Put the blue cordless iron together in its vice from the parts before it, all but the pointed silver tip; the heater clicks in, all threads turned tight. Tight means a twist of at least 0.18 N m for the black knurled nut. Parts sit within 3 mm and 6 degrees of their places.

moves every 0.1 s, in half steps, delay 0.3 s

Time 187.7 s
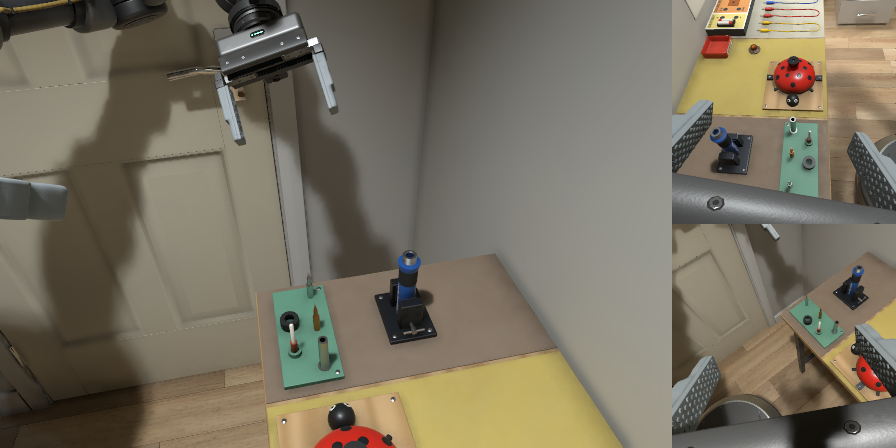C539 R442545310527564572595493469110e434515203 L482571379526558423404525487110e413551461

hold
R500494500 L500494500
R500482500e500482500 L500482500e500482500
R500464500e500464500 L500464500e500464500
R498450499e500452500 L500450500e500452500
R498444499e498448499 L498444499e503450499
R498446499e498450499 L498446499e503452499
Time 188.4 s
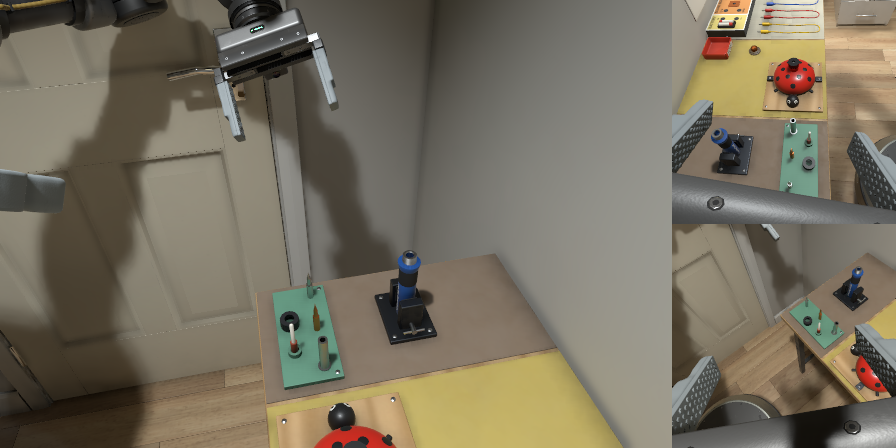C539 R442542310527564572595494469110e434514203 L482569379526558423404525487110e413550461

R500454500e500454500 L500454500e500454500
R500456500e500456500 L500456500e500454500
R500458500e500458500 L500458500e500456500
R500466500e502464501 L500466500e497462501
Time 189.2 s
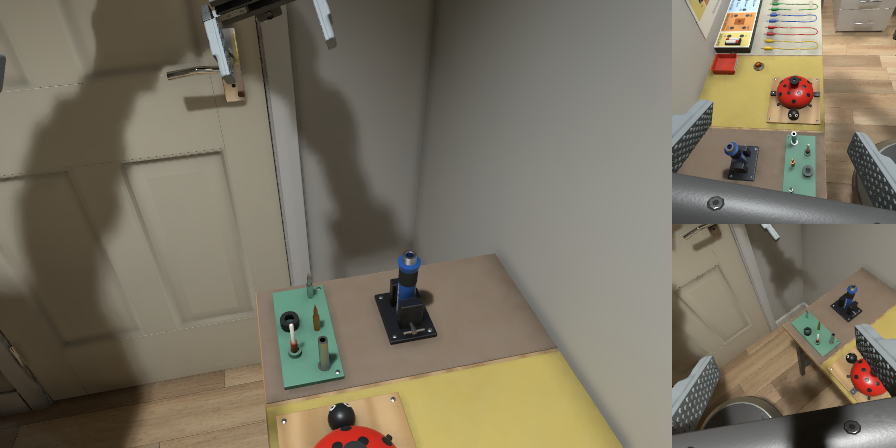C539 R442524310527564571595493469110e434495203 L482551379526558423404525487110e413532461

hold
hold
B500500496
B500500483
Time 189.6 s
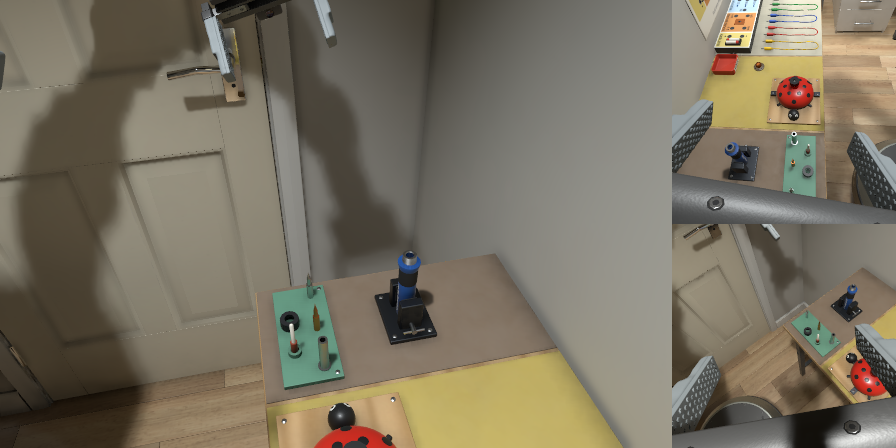C539 R442524310527564571595494469110e434494203 L482551379526558423404525487110e412530461

B500500465
R500500496 L501500494 B500500449
R500500491 B500500441
L500498491 B500500441
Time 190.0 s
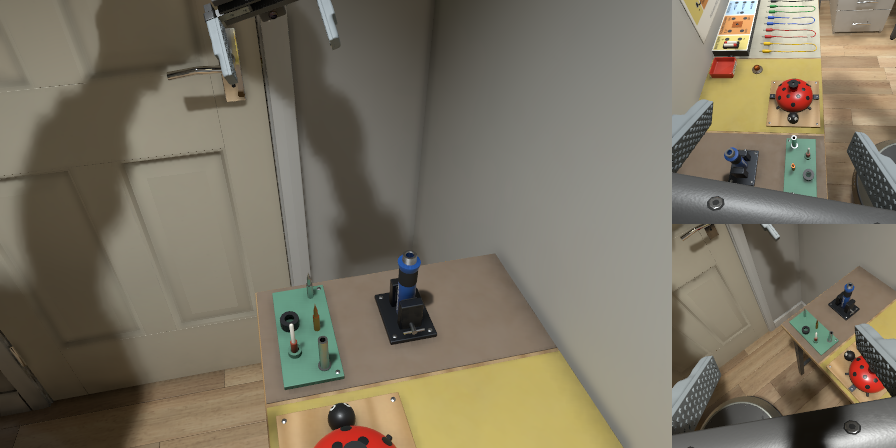C539 R441524308530564570594493467110e432494201 L484551375523558422404525490110e415530460

B500500448
B500500463
L498500508 B500500483
L500500509
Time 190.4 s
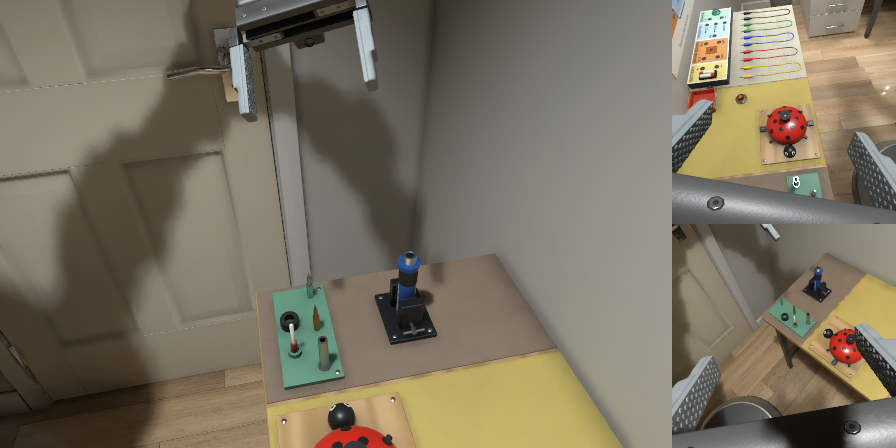C539 R438524290541564565587494451110e412494188 L492551349509558419403525507110e438530446

R501500507
hold
hold
hold
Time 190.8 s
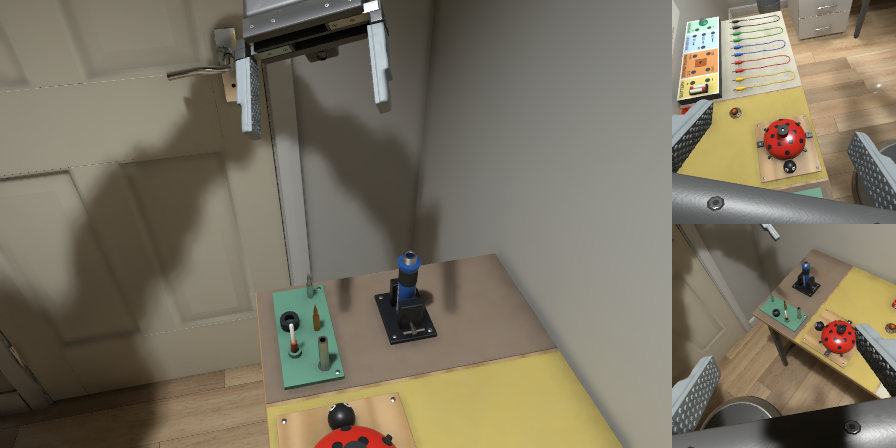C539 R437524286544564562584493447110e402494183 L493551342505558419404525512110e447530439

hold
R500498500 L499500502
hold
hold
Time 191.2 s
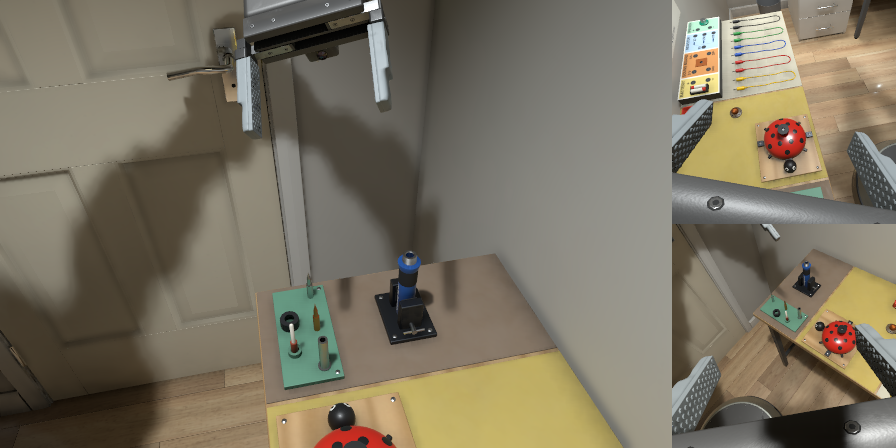C539 R437524286544564563584494447110e403494184 L493551342506558419404525511110e446530439

hold
L502518501503492504496
L505540503504482506489
L508562506505472509500
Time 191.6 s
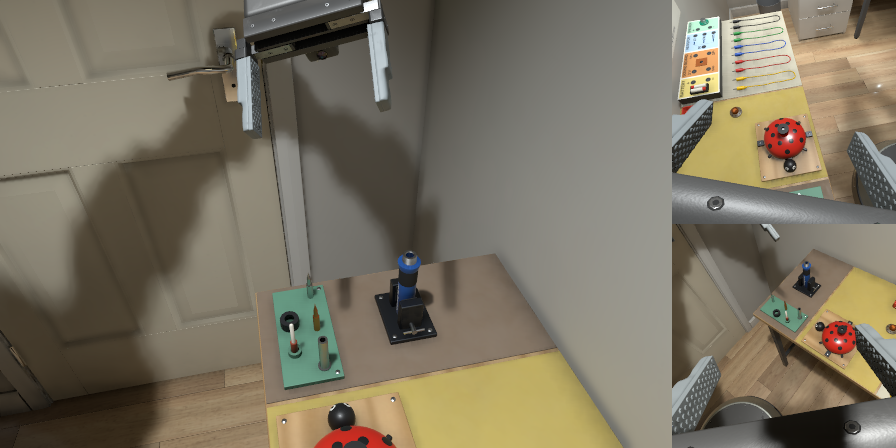C539 R437524286544564562584493447110e403494183 L493551343506558419404525511110e446530439

L507572508506464510483
L503578508506462512500
L498580508504462511493
L495580511505460509500
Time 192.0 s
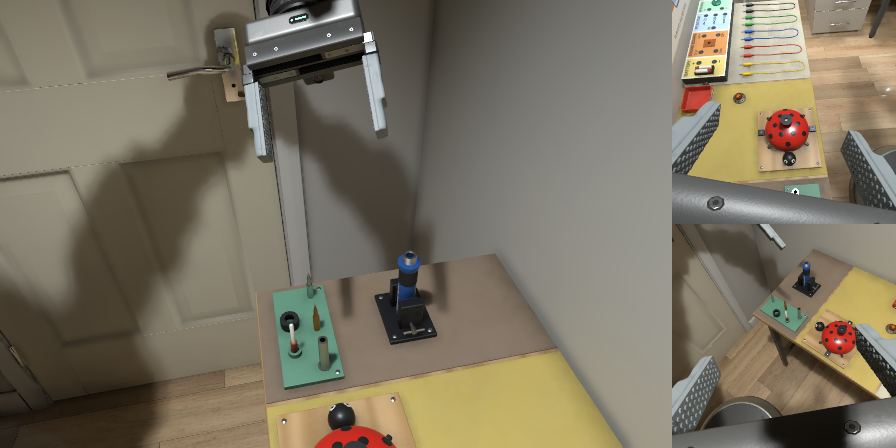C539 R437524286544564562584493447110e403494183 L495559343514561422402521499093e444533441

L490580511503460508493
L486578511501460507500
L482580514500460509494
L478578514498460508500
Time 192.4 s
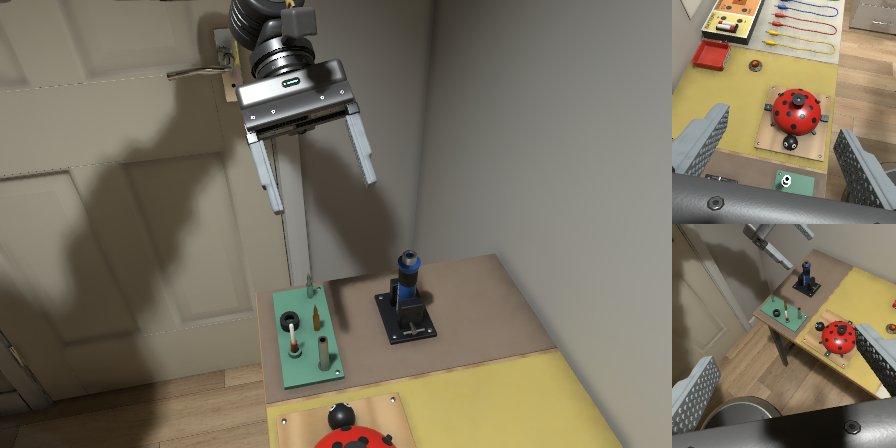C539 R437524286544564562584494447110e403494183 L494575345530565430405514473080e440538444

L473578514497462505493
L469580514496462505500
L465578517496460505493
L461578517494460504500
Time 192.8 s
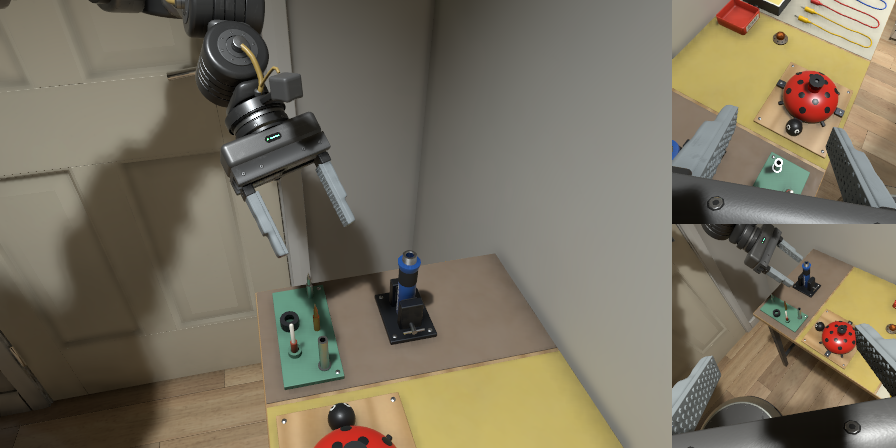C539 R437524286544564562584494447110e403494183 L491591348544566440415509448067e435544446

L456578517495460502494
L452576517493462501500
L452570517494464499497e442570497
L459558516494470499500
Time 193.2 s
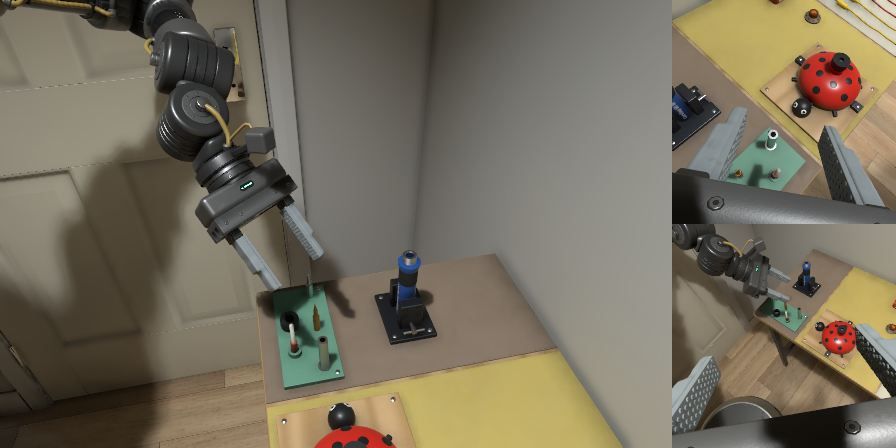C539 R437524286544564562584494447110e403494183 L484607351557566451432504427053e428552447

L470542512496478500500
L485522508496486498500
hold
hold
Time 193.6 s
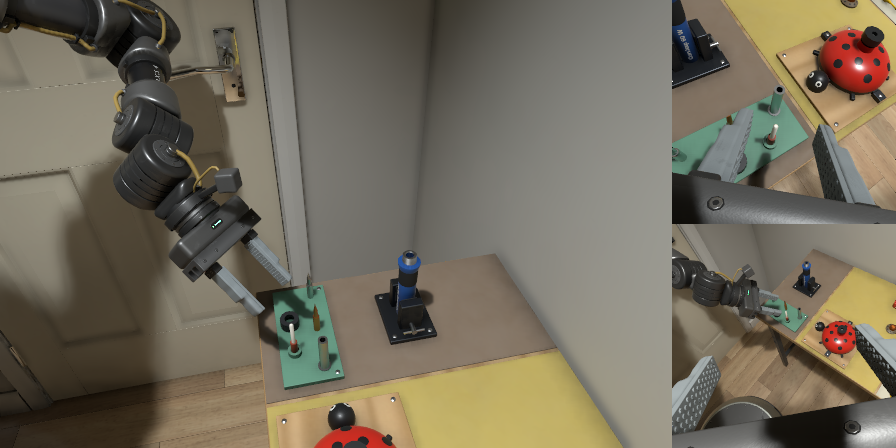C539 R437524286544564562584493447110e403494183 L475620354566565462450501413050e418565447

hold
L500500500
L504510497500500500489
L512528494
L520546492500500500476
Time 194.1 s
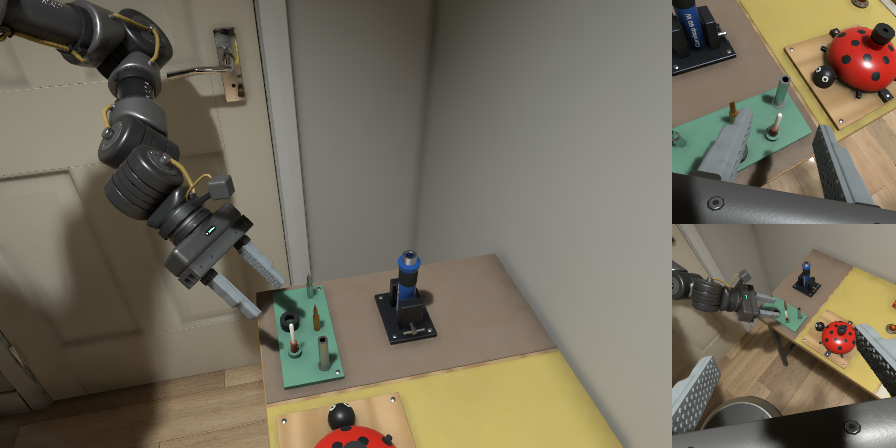C539 R437524286544564562584494447110e403494183 L473622355568564465454500411050e413570446

L523554489
L523552489500500500485
L523542489
L523532489500500500496
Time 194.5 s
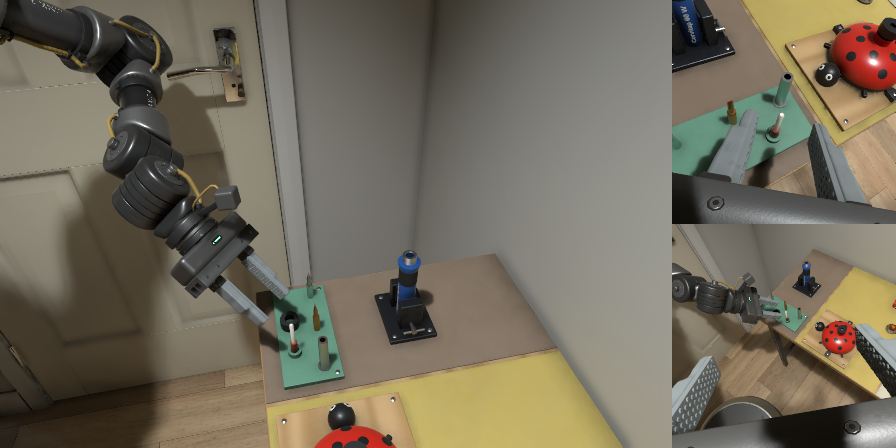C539 R437524286544564562584493447110e403494183 L475627354569564465454500411034e413573444

L523524489
L518516491
hold
hold
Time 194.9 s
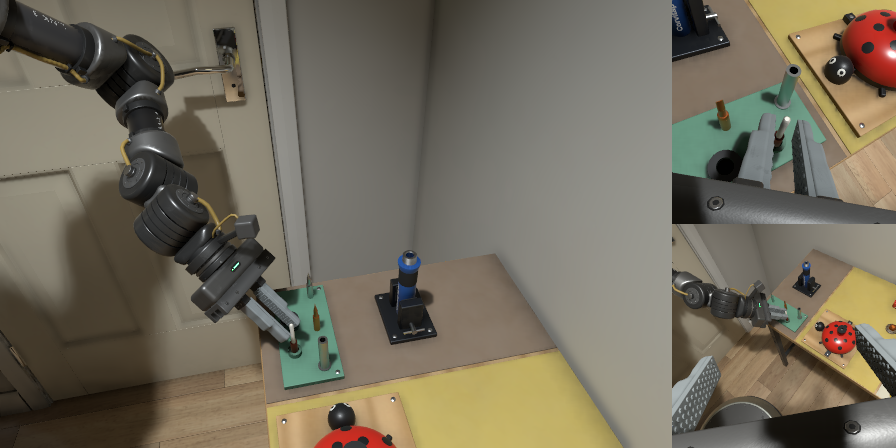C539 R437524286544564562584493447110e403494183 L480636352568564465454500411015e414579439

hold
L498500499500500500484
L500500500
hold
hold
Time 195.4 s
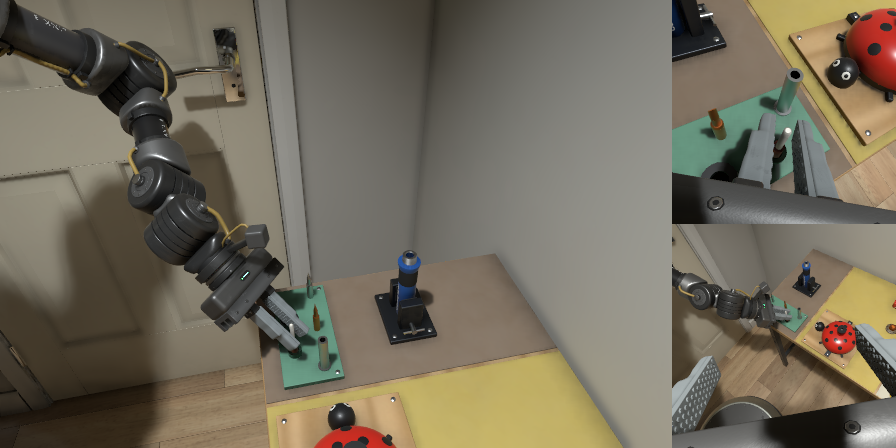C539 R437524286544564562584493447110e403494183 L482638350568564465454500411015e415580437

hold
hold
hold
hold
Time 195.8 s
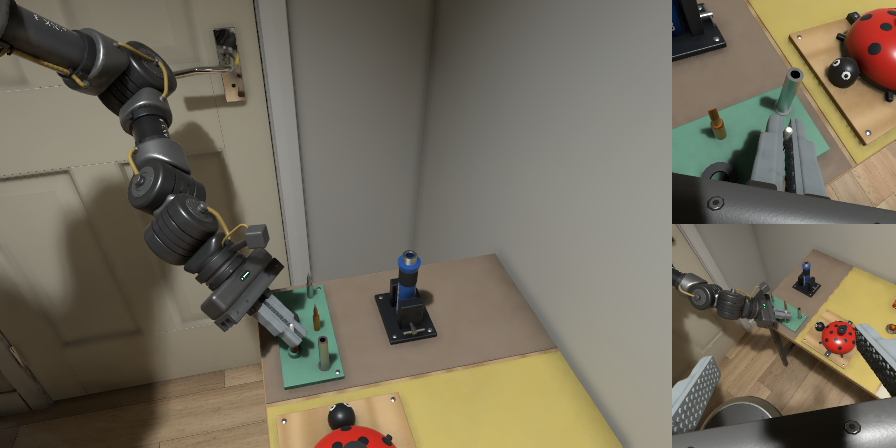C539 R437524286544564562584493447110e403494183 L482638350568564465454500411004e415580437

L500478500
L500454500
L507430503
L518420509
L540418519
L560422528
